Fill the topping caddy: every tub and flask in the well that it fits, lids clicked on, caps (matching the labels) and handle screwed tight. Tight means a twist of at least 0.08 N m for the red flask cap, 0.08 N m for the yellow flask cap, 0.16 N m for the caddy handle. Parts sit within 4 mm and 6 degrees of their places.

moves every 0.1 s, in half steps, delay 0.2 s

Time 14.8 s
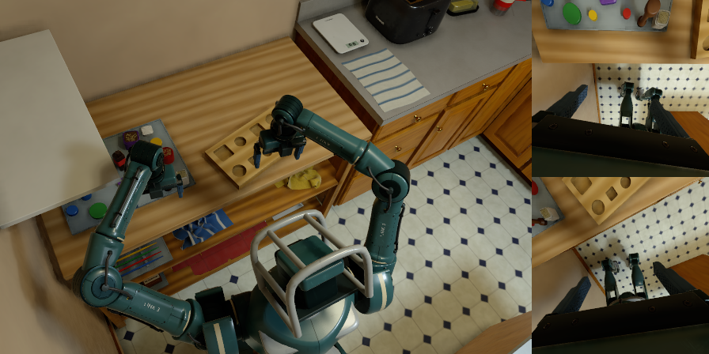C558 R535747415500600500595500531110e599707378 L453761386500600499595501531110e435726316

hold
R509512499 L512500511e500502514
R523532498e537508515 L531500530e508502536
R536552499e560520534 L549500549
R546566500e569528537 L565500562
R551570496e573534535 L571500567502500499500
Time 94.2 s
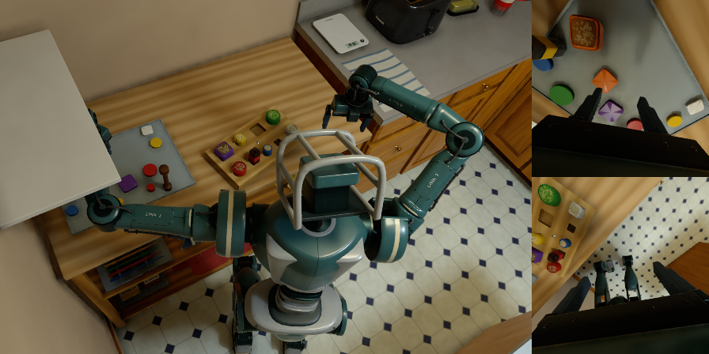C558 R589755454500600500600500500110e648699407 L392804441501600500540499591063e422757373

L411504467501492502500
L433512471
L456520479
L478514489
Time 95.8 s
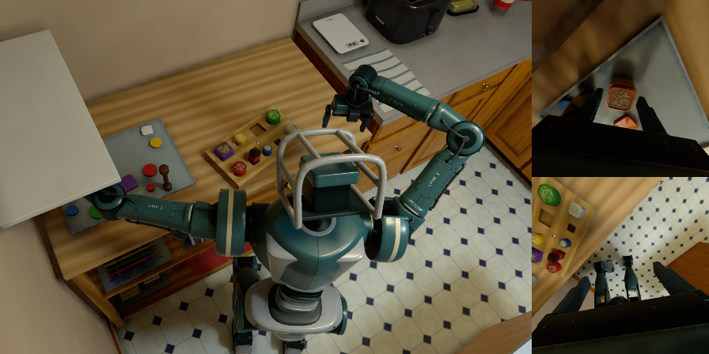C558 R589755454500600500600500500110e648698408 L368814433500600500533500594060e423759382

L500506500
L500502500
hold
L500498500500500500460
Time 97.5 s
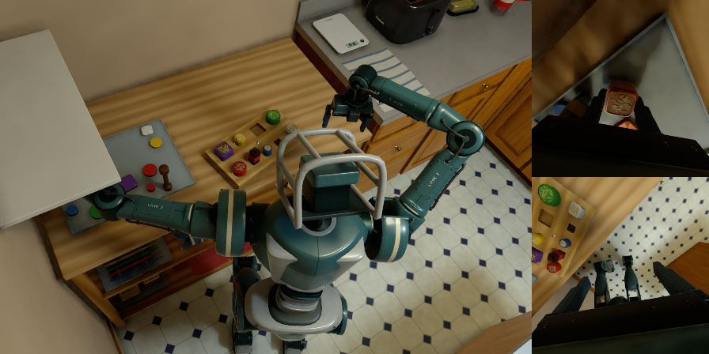C558 R589755454500600500600500500110e648698408 L368817433500600500533500595047e423759382

L583470532500508500500
L596484536500508500500
L599492538501508497500
L599494538501510497500
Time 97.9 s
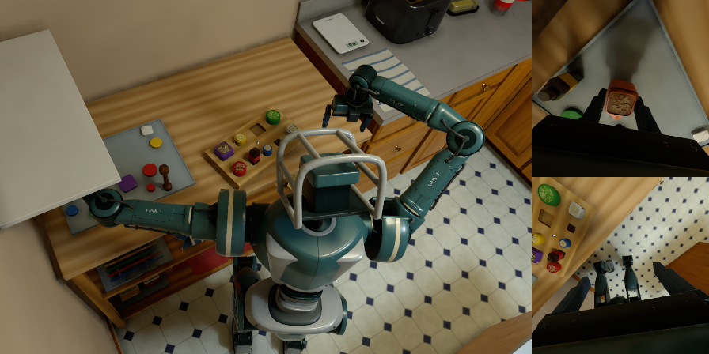C558 R589755454500600500600500500110e648698408 L380809438499600500535501594047e423757376

L598494539501510497500
L598494539499508498500
L601494540499510498500
L601494540500510500500
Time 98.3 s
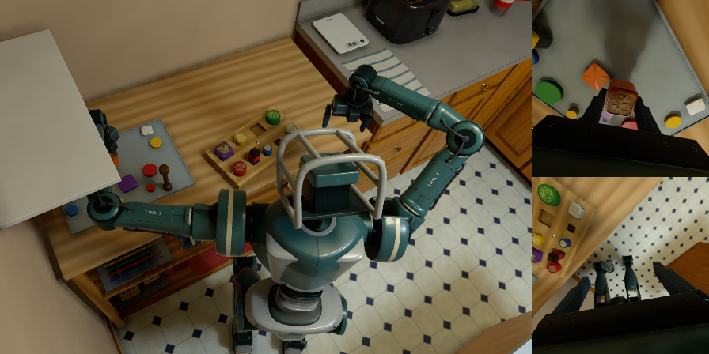C558 R589755454500600500600500500110e648698408 L399807445499600500541500591047e422757374

L598494539502508499500
L598494539501508497500
L598494539499510498500
L598494539500510500500e510504554
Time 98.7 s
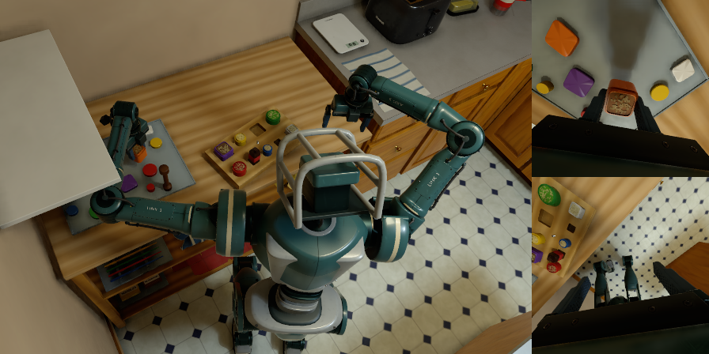C558 R589755454500600500600500500110e648698408 L421806454499600500547500588047e423758380

L597494538500510500500e514502556
L597494538500508500500e518506558
L598494539499508498500e524506566
L598494539501510497500
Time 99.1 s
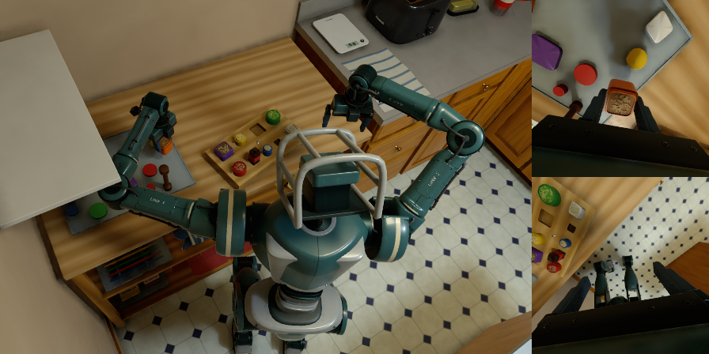C558 R589755454500600500600500500110e648698408 L445805464499600500554500584047e426760392

L598494539502510499500
L598494539500508500500
L597492538500508500500
L594488537500510500500
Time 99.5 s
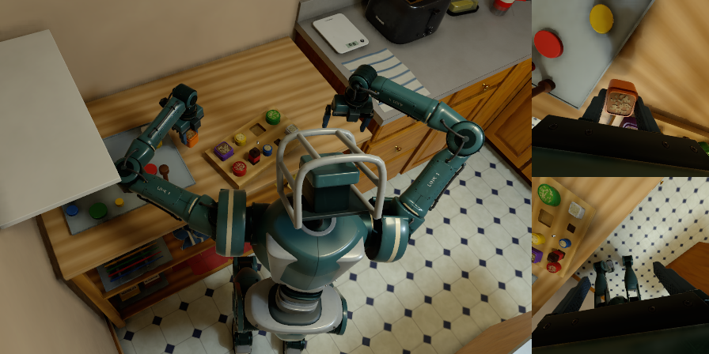C558 R589755454500600500600500500110e648699408 L467804473500600500560500580047e432761407

L594484537502510499500
L594486537502508499500e558488562
L595490539500508500500e568490563
L597490538500508500500e572496557
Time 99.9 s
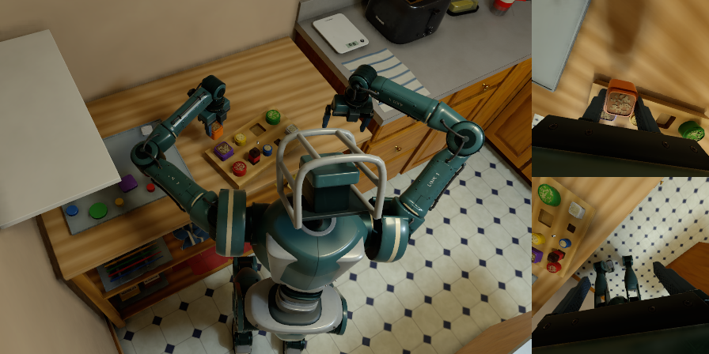C558 R589755454500600500600500500110e648699408 L488801481500600500565500576047e443762423

L597494538500510500500e575492552
L595498539502510499500
L591504537502508499500
L567518526
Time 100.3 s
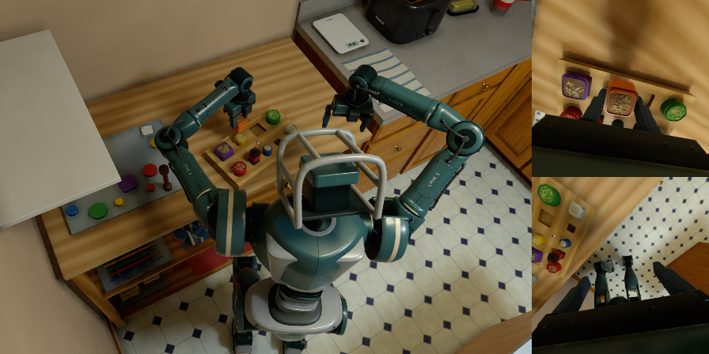C558 R589755454500600500600500500110e648699408 L509799490500600499570501572047e459760436

L541526518
L517520507
L506506501
hold
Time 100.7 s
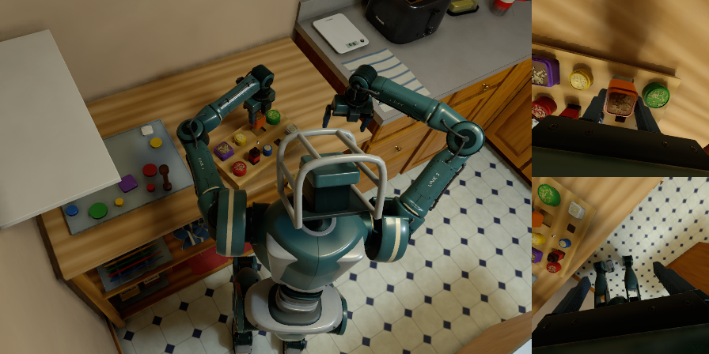C558 R589755454500600500600500500110e648699408 L524802496500600500572500569047e473760442

hold
L499514498
L498528497
L499534496
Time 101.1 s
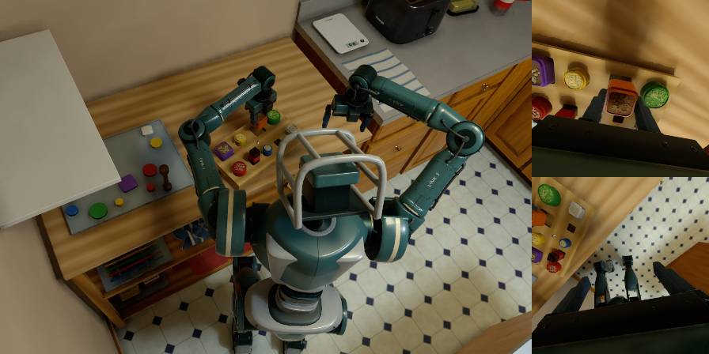C558 R589755454500600500600500500110e648699408 L525803496500600500572500569047e474761443

L501534497
L500532500
L498528501
L500522500
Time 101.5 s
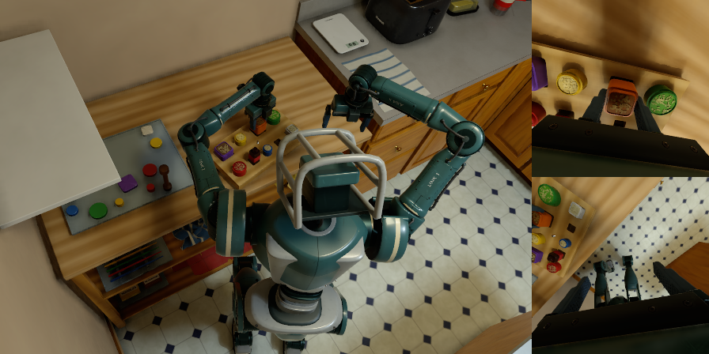C558 R589755454500600500600500500110e648699408 L525810495500600500572500569047e473764442

L500514500
L500506500
hold
hold
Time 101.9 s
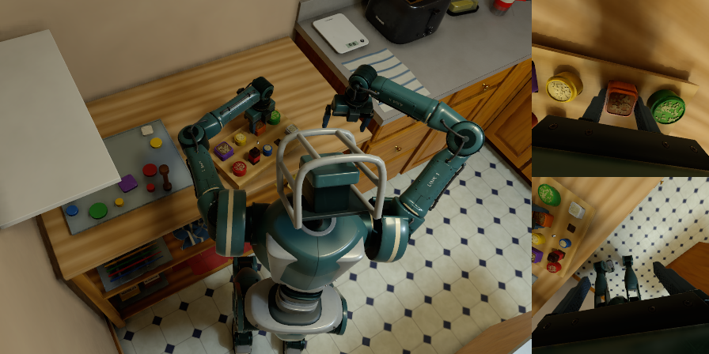C558 R589755454500600500600500500110e648699408 L525815496500600500572500569047e473767442

L500500500500500500510
L500500500500500500509
hold
hold
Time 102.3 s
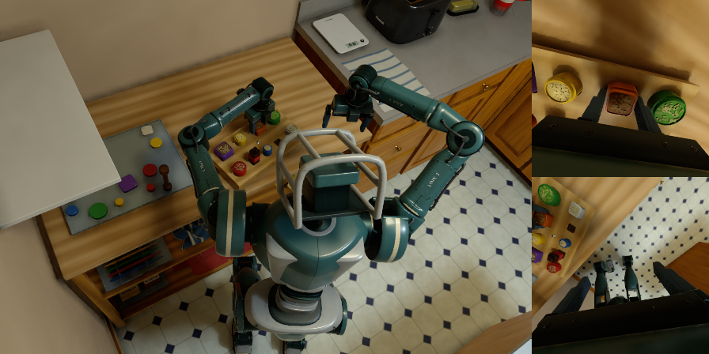C558 R589755454500600500600500500110e648699408 L525815496500600500572500569053e473767442

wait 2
L500470500
L493440497e493466500
L466434482500494500500
L436448467500486500500
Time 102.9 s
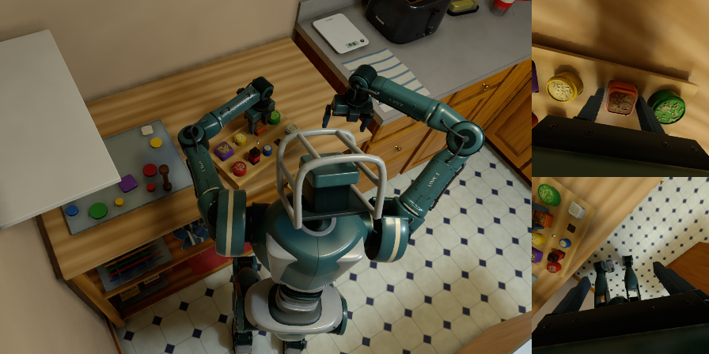C558 R589755454500600500600500500110e648699408 L525815495500600500572500569056e473766442

L414470457498478501500
L404490452498474501497
L403502451499472498500
L403506451499470498500e421502435
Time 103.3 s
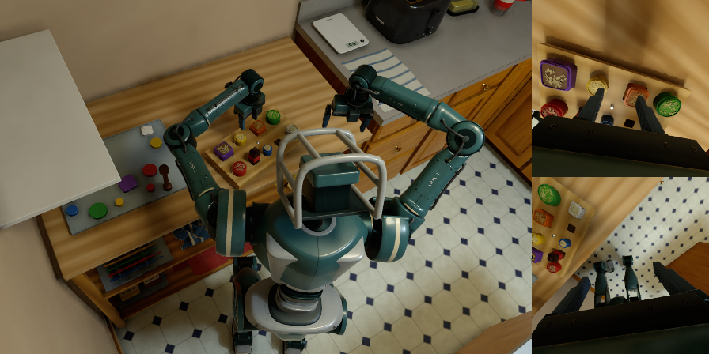C558 R589755454500600500600500500110e648698408 L512801489500600501565500576056e461761437

L403506451498470501500e428498431
L403504451498470501496e431496426
L401504452498470501500
L401502452500472500500
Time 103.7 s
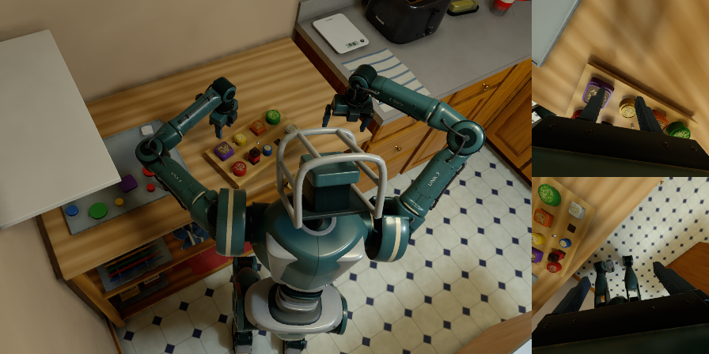C558 R589755454500600500600500500110e648698408 L494802480500600501549499587053e443762422

L403500451499472498500
L403502451497470499495
L403502451498470501500
L403502451500472500500
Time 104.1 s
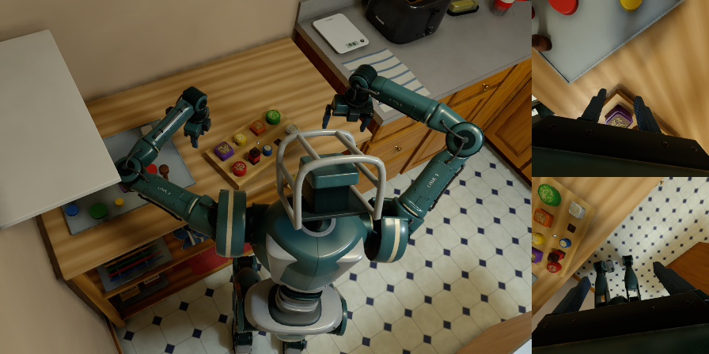C558 R589755454500600500600500501110e648699407 L469803467500600500526499597049e430761404

L402502454500472500500
L401502452498470501500e484480424
L401502452498470501500
L402502454500470500500
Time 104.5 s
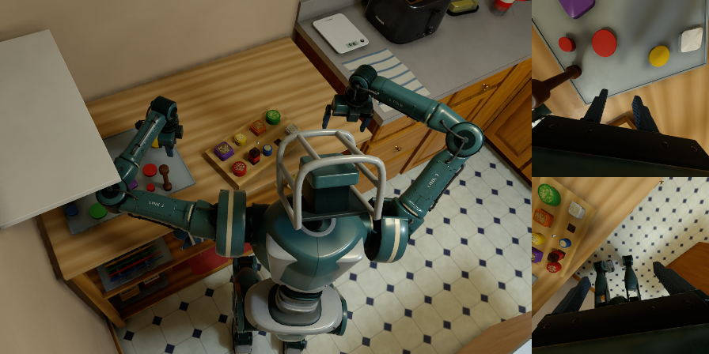C558 R589755454500600500600500500110e648699407 L447803456500600500504500600044e424759386

L403502451500472500500
L403500451501472502500
L401500452501470502500
L401500452498470501500
